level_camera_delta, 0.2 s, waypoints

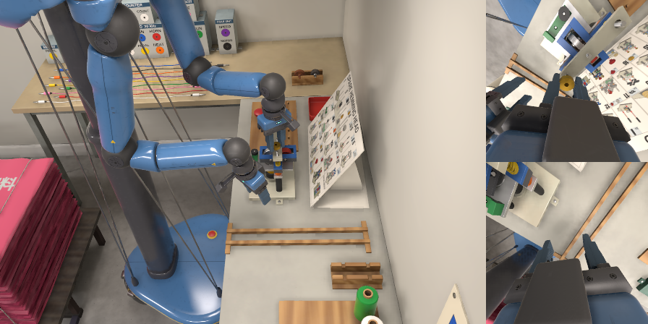R -48 1022 914, 20 97 17, 64 0 -77, 60. L 16 951 1054, 0 100 0, 89 0 45, 29. Base. Camera 1175, -6 69 72, 100 9 0

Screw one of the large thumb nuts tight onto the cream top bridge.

R500500500 L503502495500500500488 B500500500
